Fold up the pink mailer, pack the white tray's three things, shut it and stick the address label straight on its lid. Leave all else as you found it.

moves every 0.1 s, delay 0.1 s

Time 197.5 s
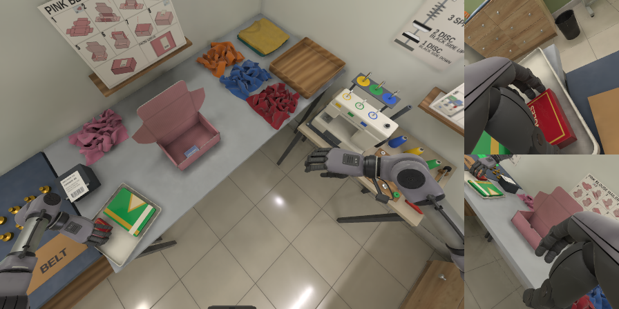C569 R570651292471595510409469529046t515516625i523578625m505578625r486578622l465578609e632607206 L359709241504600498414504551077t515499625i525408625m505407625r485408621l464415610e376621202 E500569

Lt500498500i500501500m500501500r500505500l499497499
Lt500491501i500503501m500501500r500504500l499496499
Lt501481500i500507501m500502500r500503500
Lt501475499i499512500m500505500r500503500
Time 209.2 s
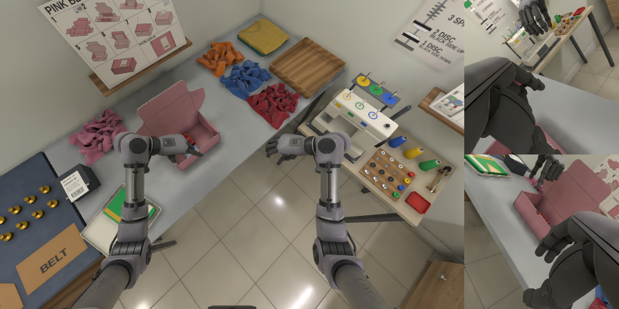C569 R544673314480598506405479525046t515516625i523578625m505578625r486578622l465578609e571648230 L456673313520598505406521474069t515512623i525399626m505456576r489461568l473463562e429648230 E500569

Rt500492501i501509502m500487493r501493498l500498500
Rt500482501i502518501m500471476r502473485l503483497
Rt501476499i502519500m500471462r503464465l507466482
Rt501480497i502517497m500481460r502472452l507463461
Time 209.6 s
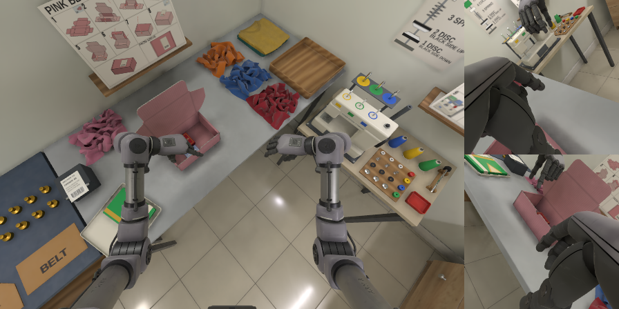C569 R544673314480598506405479525058t515499626i525595627m505550601r489552606l469559605e571648230 L456673313520598505406521474069t515513623i525399626m505456575r489460566l473463560e429648230 E500569

Rm500495477r500488461l504478459
Rm500497491r500497483l501494471
Rm500499495r500499494l500500490
Rr500501497l500500495
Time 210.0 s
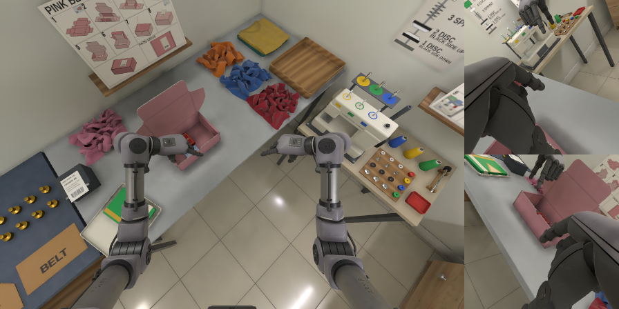C569 R544673314480598506405479525070t515488623i526604624m505543577r489539569l473537562e571648230 L456673313520598505406521474069t515513623i525399626m505456575r489460566l473463560e429648230 E500569

Rr500501497 B500501500
B498505498
B494510495
B490516492
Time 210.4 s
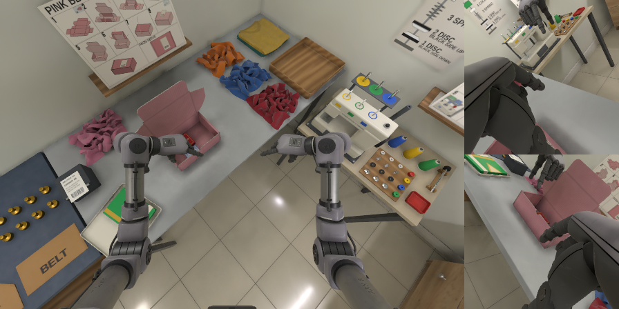C569 R544673314480598506405479525071t515488623i526605624m505543574r489540566l473537560e571648230 L456673314520598506406521474069t515512623i525399626m505456575r489460566l473463560e429649230 E500569

B487522489
B485528487
B482533484
B480537482
